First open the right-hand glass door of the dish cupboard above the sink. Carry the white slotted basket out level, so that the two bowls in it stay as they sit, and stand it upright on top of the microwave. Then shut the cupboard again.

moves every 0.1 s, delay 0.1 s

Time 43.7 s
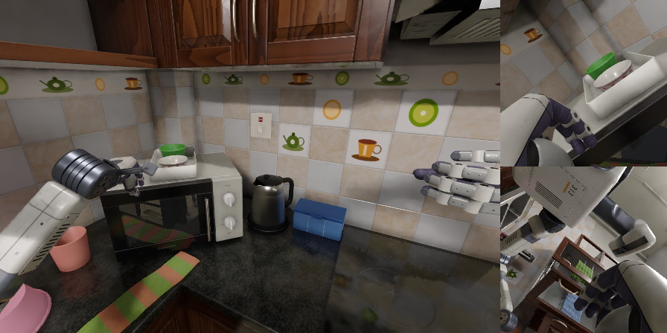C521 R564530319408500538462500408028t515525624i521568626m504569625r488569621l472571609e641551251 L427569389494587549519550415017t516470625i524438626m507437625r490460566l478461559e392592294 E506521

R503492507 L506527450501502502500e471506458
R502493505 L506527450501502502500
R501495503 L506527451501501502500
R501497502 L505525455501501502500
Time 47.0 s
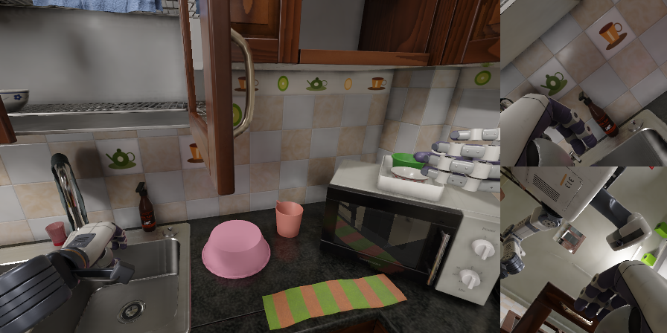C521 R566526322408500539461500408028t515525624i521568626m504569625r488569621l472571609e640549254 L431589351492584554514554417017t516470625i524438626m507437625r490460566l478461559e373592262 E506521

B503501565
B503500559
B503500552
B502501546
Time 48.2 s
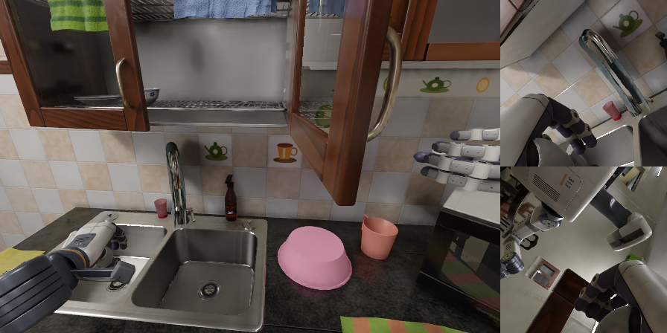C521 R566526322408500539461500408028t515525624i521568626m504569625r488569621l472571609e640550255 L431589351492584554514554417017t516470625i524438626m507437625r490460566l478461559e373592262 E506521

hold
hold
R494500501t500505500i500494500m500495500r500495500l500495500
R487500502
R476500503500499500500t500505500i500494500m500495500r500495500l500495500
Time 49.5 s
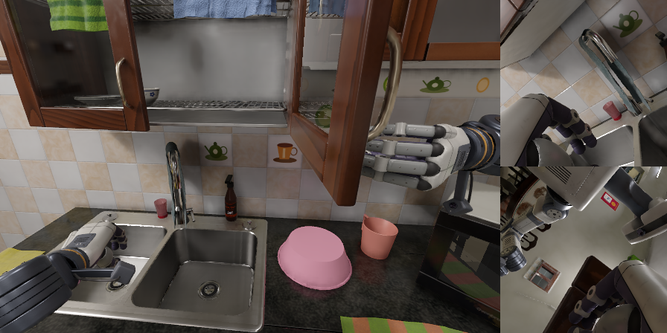C521 R539526325407500537463500407001t515537624i521551626m504555626r488555622l472555610e634546266 L431589351491584554514554417017t516470625i524438626m507437625r490460566l478461559e373592262 E506521

R464500500500508500500m500499500
R454500502500512500500t501508497i499496498m500498499
R447500505500514500500t501510497i499495498m500497499
R443500511501516500500t500504498i500498499m500498499e484483517
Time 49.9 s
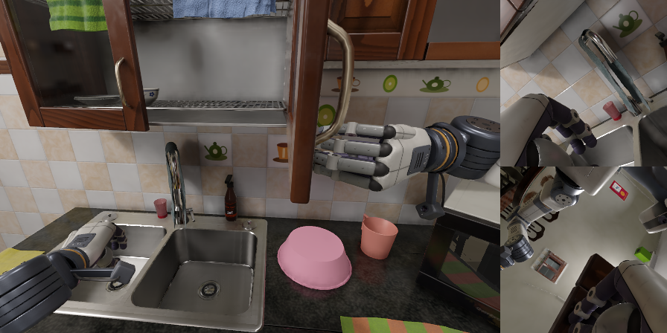C521 R525526326411500545455500411000t515540625i521550626m504551625r488551622l472553609e631544269 L431589351491584553514554417017t516470625i524438626m507437625r490460566l478461559e372592262 E506521

R443500516501517500500
R445500520500517500500i500497499
R446500524500517500500t501504499
R449500529500517500500
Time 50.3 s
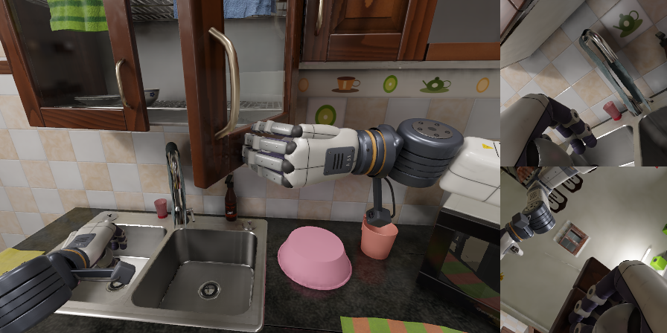C521 R503526332423500564436500423000t514541624i521551626m504550625r488551622l472553609e623537278 L431589351491584554514554417017t516470625i524438626m507437625r490460566l478461559e373592262 E506521

R451501534500517500500
R453500539500517500500
R456500542500518500500
R461500546500518500500
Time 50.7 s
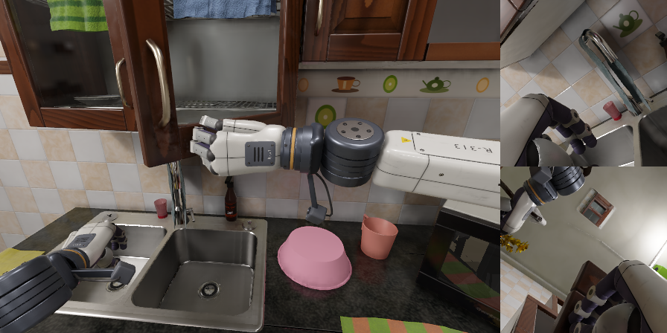C521 R482526347441500581419500441000t515541624i521551626m504550625r488551622l472553609e602525291 L431589351491584553514554417017t516470625i524438626m507437625r490460566l478461559e373592262 E506521

R465500549500517500500
R470500552501517500500
R474500554501517500500
R479500554500517500500t502515494i499491496m500497498
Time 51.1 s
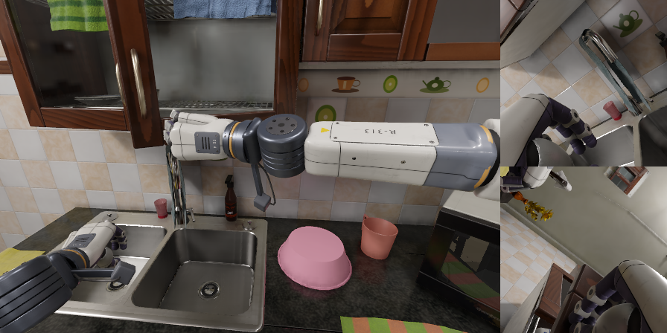C521 R469526367462500592408500462000t515541624i521551626m504550625r488551622l472553609e581520297 L431589351491584553514554417017t516470625i524438626m507437625r490460566l478461559e373592262 E506521

R483499552500516500500t504526488i498485493m501494497
R489499546500514500500t505531483i498482491m501492496
R494499538500511500500t505529484
R498499530500509501500t505527485
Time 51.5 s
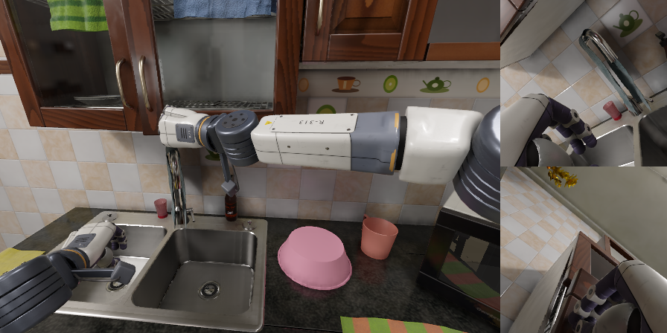C521 R464526386481500598402500481000t514546622i521550625m504549624r488551622l472553609e564518298 L431589351491584553514554417017t516470625i524438626m507437625r490460566l478461559e373592262 E506521

R499499524501507501500e480507504
R499500518501505500500t504519490i499486494m500494497e485508504
R500500515500504500500t503511495i500491497m500497499e488506503
R500500512500503500500t501502499i499496499m500499500e490504502
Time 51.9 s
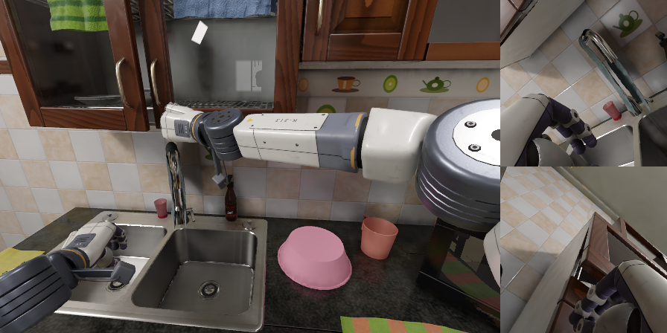C521 R464525395489500599401500489000t514547622i524549625m503549625r488551622l472553609e557520299 L431589351491584553514554417017t516470625i524438626m507437625r490460566l478461559e373592262 E506521

R501500510500502500500t500496501i498501500m500501500e493504502
Rt500496500e496503502
hold
Rt502510496i499493497m501497499
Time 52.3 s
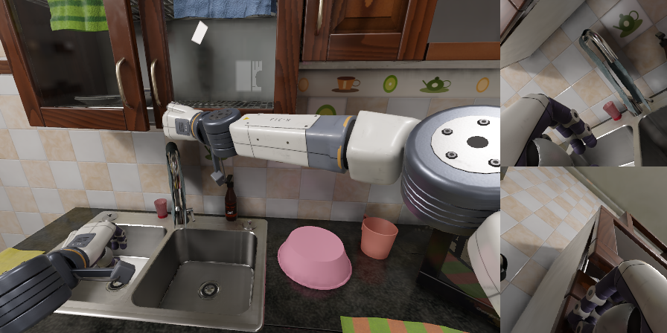C521 R464526398492500600400500492000t513545622i523551626m503550625r488551622l472553609e555521300 L431589351491584554514554417017t516470625i524438626m507437625r490460566l478461559e373592262 E506521

Rt504522490i498486494m501494497
Rt505527486i497483492m501492496
R501501499t503518492i496490496m500498499r499504502l499505501 Lt499511500i500488500m500489500
R501501494t500483507i498517505m499520505r499522505l496521502 Lt499523499i500477499m499480500
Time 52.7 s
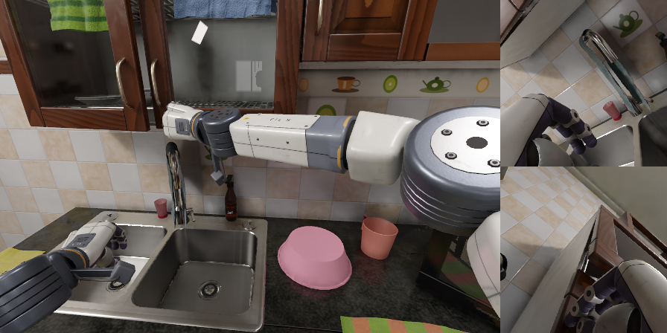C521 R464526398492500600400500492000t514554618i523546624m503550624r488551622l472553609e555521300 L431589351492584554514554417018t516470625i524437626m507437625r490460566l478461559e373592262 E506521

R502500484t498449508i501544504m500545503r499545502l498542497e514498500 Lt500533499i499471500m499474501
R502500473t498437505i500554500m498550501r501545499l501543493e521497499 Lt500532498i500468498m500470501
R506502465t502451499i499538498m502537497 Lm500476499
R512506460t503475496i498521496m502517497r501514497l503511495 Lt500511499
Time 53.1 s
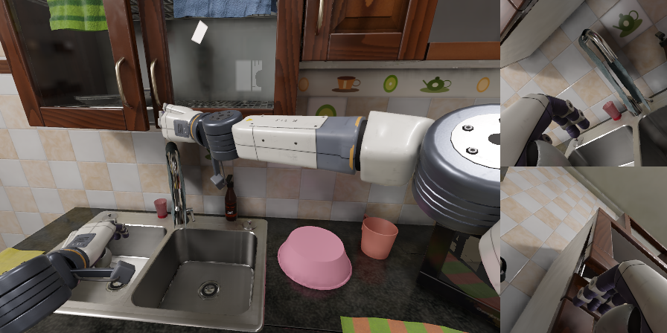C521 R464526392492500600400500492059t512513627i523585629m502589629r486591626l470591608e560520300 L431589351492584553514554417079t515501624i524406626m506409627r490460566l478461559e373592262 E506521

R518510458r500507498l501505498 Li500497500m500494499
R523515458r500504498
R526517458
R527518458e536500491
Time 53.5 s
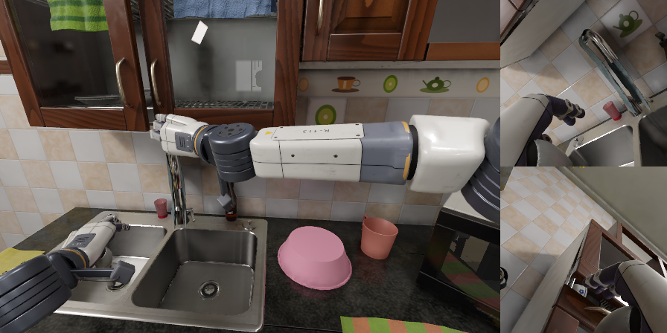C521 R471530376492500600400500492096t515489623i521604625m504606626r487606622l472603603e574519298 L431589351492584554514554417096t515512623i524394624m506394625r490460566l478461559e373592262 E506521

R525517460e532500490
R522515465
R517512472
R512509481
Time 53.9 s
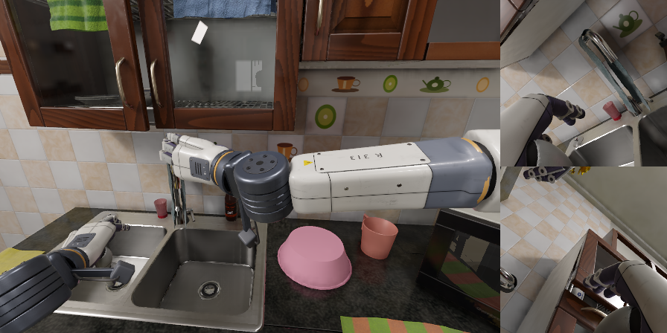C521 R481536359492499600400500492096t515488623i521604625m504606626r487607621l472603603e589520295 L431589351492584554514554417096t515512623i524395624m506394625r490460566l478461559e372592262 E506521

R507505489
hold
hold
hold
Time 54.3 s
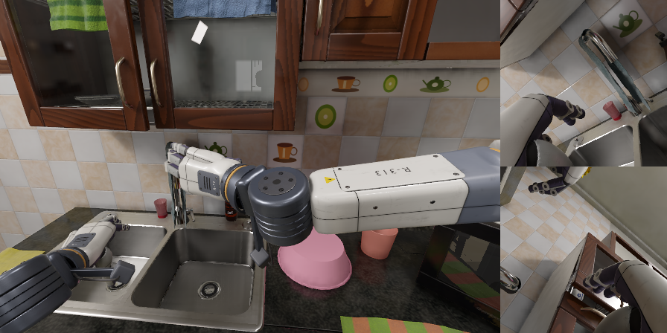C521 R484538355492500600400500492096t515488623i521604625m504606626r487607621l472603603e591521294 L431589351492584553514554417096t515512623i524395624m506394625r490460566l478461559e372592262 E506521

hold
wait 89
L498495502502501500500
L496489504504502500500
L492480508507503500500
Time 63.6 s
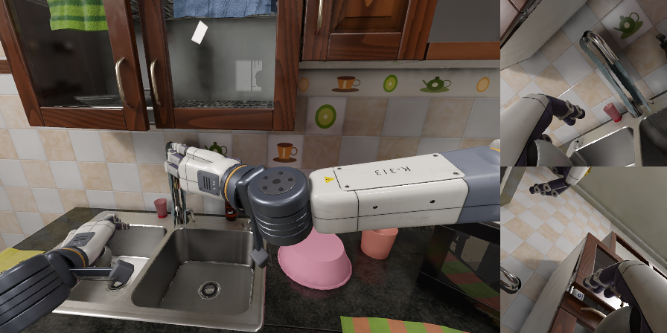C521 R484538355492500600400500492096t515488623i521604625m504606626r487607621l472603603e591521294 L430587352492583556513556418096t515512623i524395624m506394625r490460566l478461559e372591261 E506521

L489472511510504500500
L485463515514505501500
L482457518517507501500
L480453520519507501500
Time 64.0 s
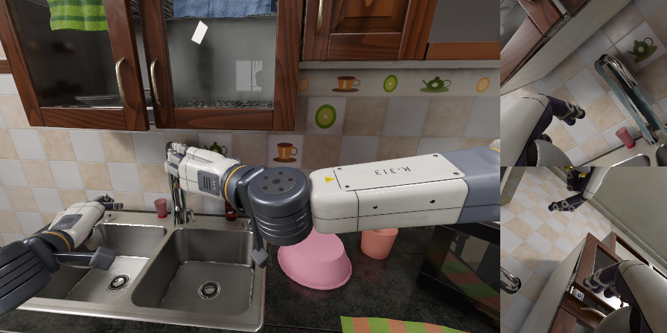C521 R484538355492500600400500492096t515488623i521604625m504606626r487607621l472603603e591521294 L426576357495574567508567426096t515512623i524395624m506394625r490460566l478461559e369587258 E506521

L480452520519507500500
L480451520519508500500
L480452521519508501500e501501501
L481454523518507501500
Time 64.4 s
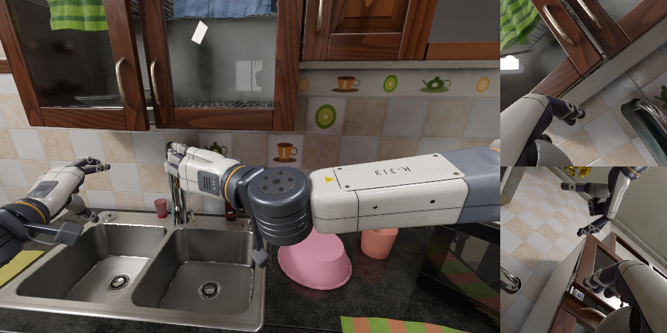C521 R484538355492500600400500492096t515488623i521604625m504606626r487607621l472603603e591521294 L418556365503555584501584445096t515512623i524395624m506394625r490460566l478461559e368586254 E506521

L484459525516506500500
L489468529513505500500
L494478532509503500500
L500488533505502500500
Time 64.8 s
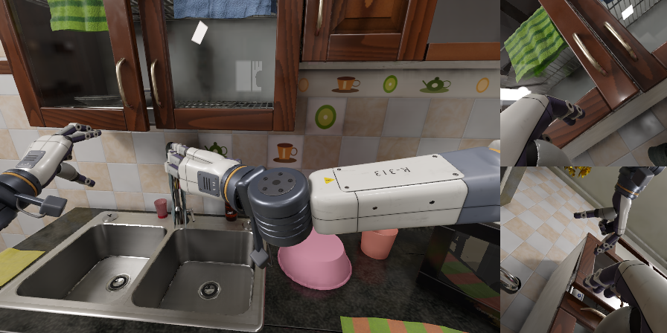C521 R484538355492500600400500492096t515488623i521604625m504606626r487607621l472603603e591521294 L413539378510536593496593464096t515512623i524395624m506394625r490460566l478461559e370585262 E506521

L504495532
R500500500 L505499528
L505500525
L504500521
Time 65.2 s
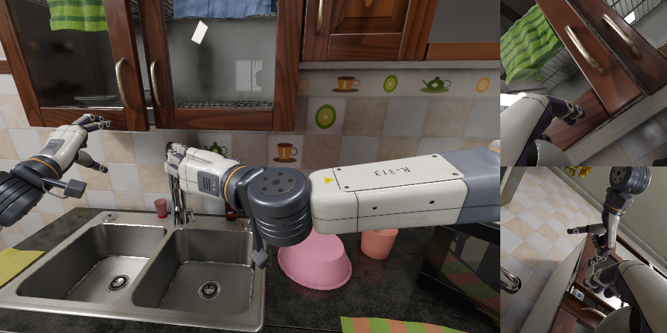C521 R484538355492500600400500492096t515488623i521604625m504606626r487607621l472603603e591521294 L414538388510535593496594465096t515512623i524395624m506394625r490460566l478461559e374586271 E506521

L503500517
L502501515
L502500514
L502499511501500500500
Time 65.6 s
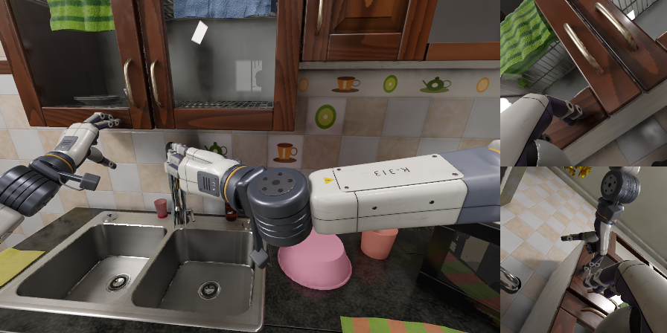C521 R484538355492500600400500492096t515488623i521604625m504606626r487607621l472603603e591521294 L415538396511535593496594466096t515512623i524395624m506394625r490460566l478461559e378587279 E506521

L501500509
L500500505
hold
hold
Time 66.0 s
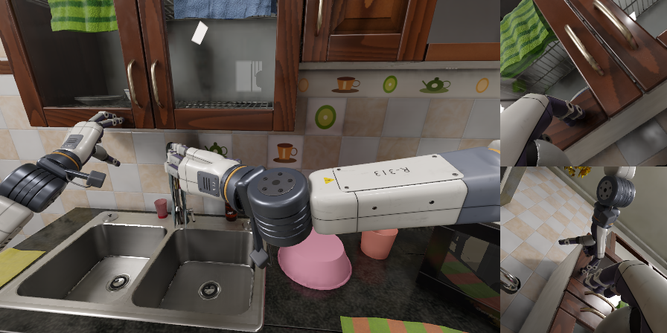C521 R484538355492500600400500492096t515488623i521604625m504606626r487607621l472603603e591521294 L416537398510533594496594467096t515512623i524395624m507396625r490460566l478461559e380588282 E506521

Lm500497500
hold
Lm500496500
hold
Lm499495500
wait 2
L499502496m499494499
L498502488
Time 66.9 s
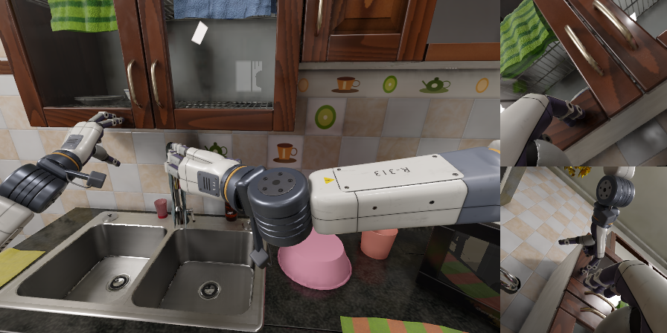C521 R484538355492500600400500492096t515488623i521604625m504606626r487607621l472603603e591521294 L416538397510533594496594467096t515512623i524395624m506393626r490460566l478461559e380589281 E506521

L497502475m500498499
L497504463m501502500
L496508457m501503501e480495459
L497513457
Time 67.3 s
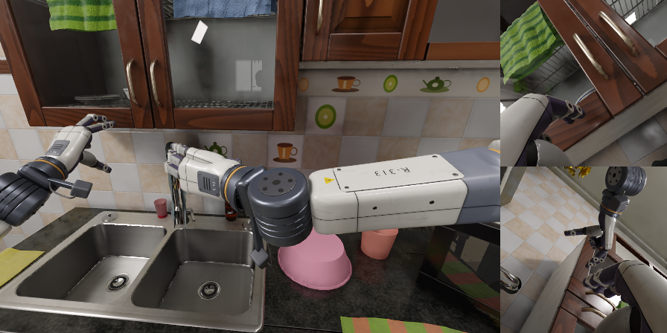C521 R484538355492500600400500492096t515488623i521604625m504606626r487607621l472603603e591521294 L414539387510534594496594467096t515512623i524395624m506391625r490460566l478461559e376589273 E506521

L497516459
L498518461m500501500
L497516465
L497512473
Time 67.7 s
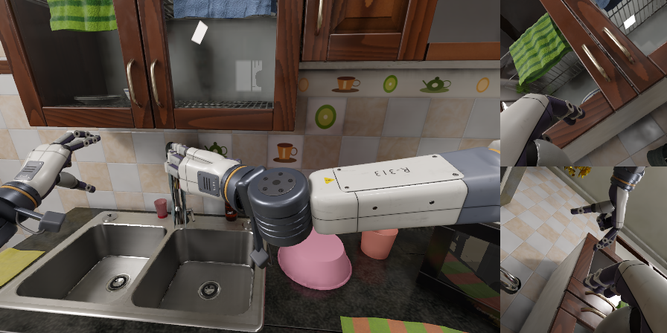C521 R484538355492500600400500492096t515488623i521604625m504606626r487607621l472603603e591521294 L413546369511534594496594466096t515512623i524395624m506394626r490460566l478461559e370592253 E506521

L497507483
L498504493
hold
L500501500
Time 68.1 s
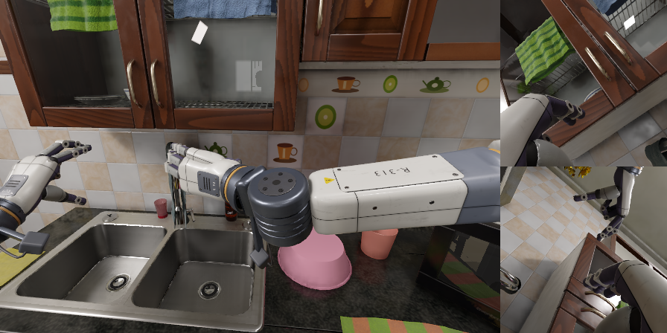C521 R484538355492500600400500492096t515488623i521604625m504606626r487607621l472603603e591521294 L412548365510534594496594466096t515512623i524395624m506394625r490460566l478461559e370595248 E506521

hold
hold
hold
hold
hold
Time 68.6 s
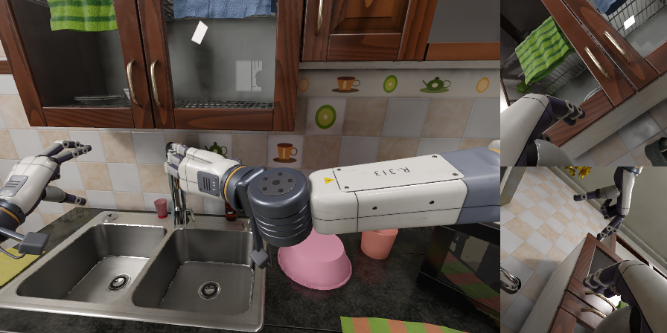C521 R484538355492500600400500492096t515488623i521604625m504606626r487607621l472603603e591521294 L412548365510534593496594466096t515512623i524395624m506394625r490460566l478461559e370595248 E506521

hold
hold
hold
hold
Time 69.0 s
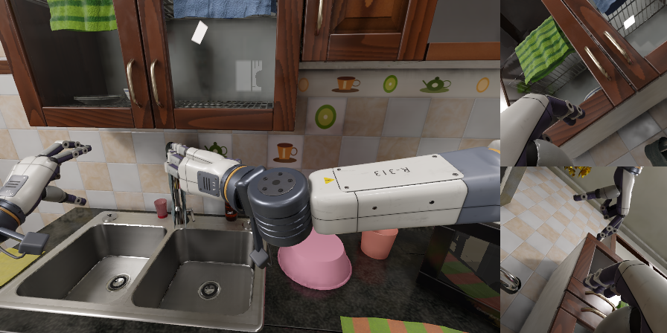C521 R484538355492500600400500492096t515488623i521604625m504606626r487607621l472603603e591521294 L412548365510534593496594466096t515512623i524395624m506394625r490460566l478461559e370595248 E506521

hold
